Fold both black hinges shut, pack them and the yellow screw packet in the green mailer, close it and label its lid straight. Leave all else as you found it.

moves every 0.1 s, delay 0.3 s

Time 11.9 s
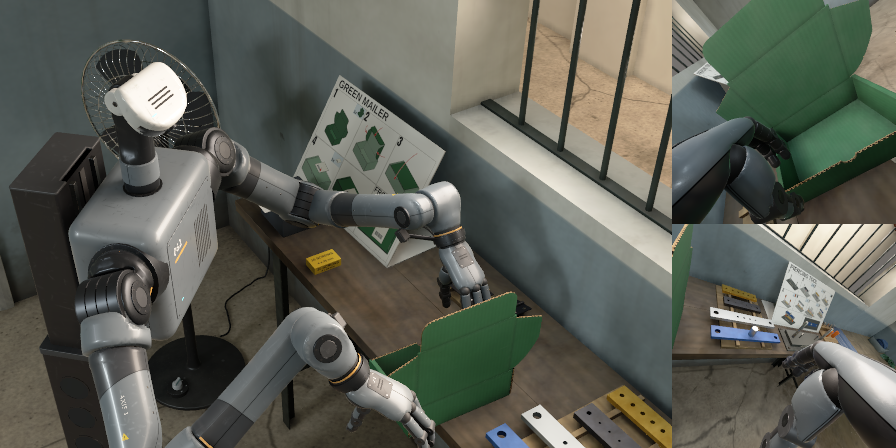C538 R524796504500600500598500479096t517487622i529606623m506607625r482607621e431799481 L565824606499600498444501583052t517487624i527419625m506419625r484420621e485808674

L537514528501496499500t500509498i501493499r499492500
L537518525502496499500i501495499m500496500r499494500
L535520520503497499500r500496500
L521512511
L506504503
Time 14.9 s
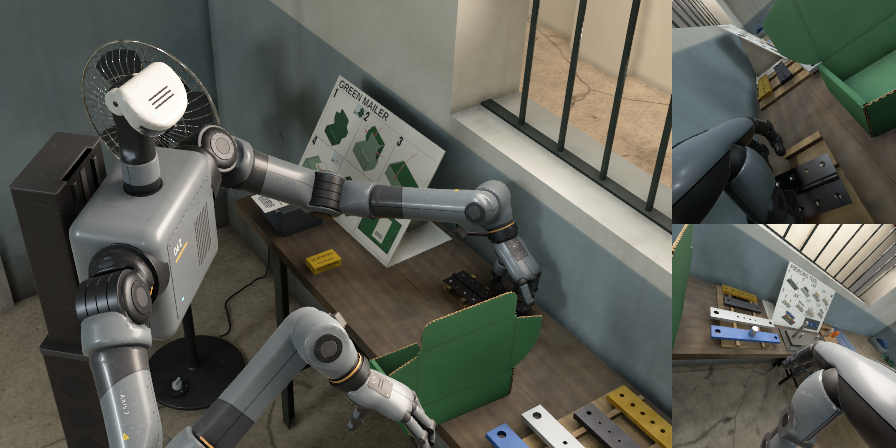C538 R524796504500600500598500479096t517487622i529606623m506607625r482607621e431799481 L595838628500600500438500578027t517483608i527424609m506456575r487460567e496798668

L500503499t500495499i499505499m500500498r500500498
L500503499t499501501i500498501m500500501r500500501
L500503499
L500503499i500497501
L499503499500501500500
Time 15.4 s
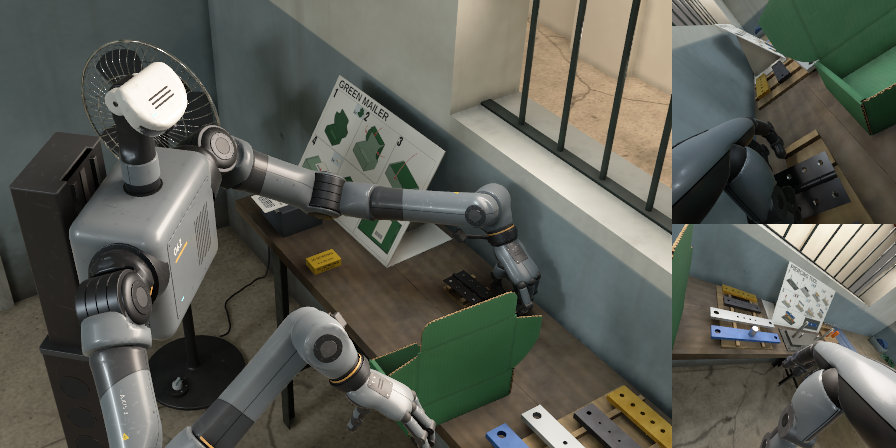C538 R524796504500600500598500479096t517487622i529606623m506607625r482607621e431799481 L595840627500600500439500579021t518480607i526428608m506456574r487460566e496799668

L499503499
L500503499
L500503499
L500503500
L500507500
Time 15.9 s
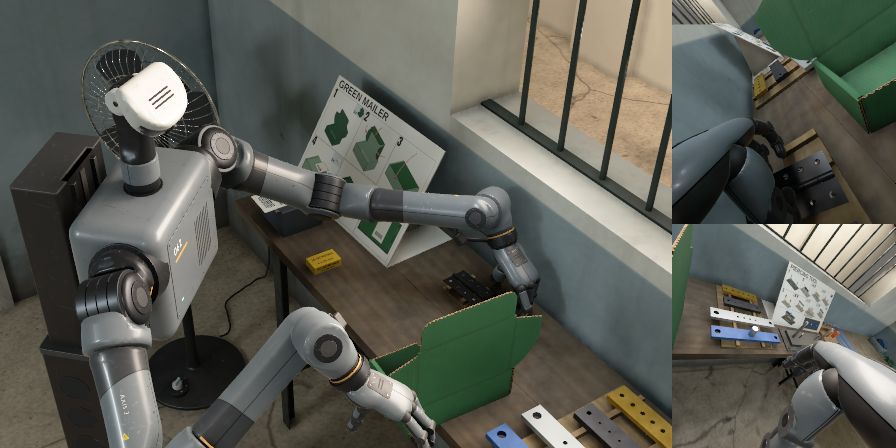C538 R524796504500600500598500479096t517487622i529606623m506607625r482607621e431799481 L595841627500600500439500579023t517480608i526426609m506456575r487460567e496799667

L500510500499500500500
L499510500
L500510501499500499500
L500507500496500498500
L499504500494500497500
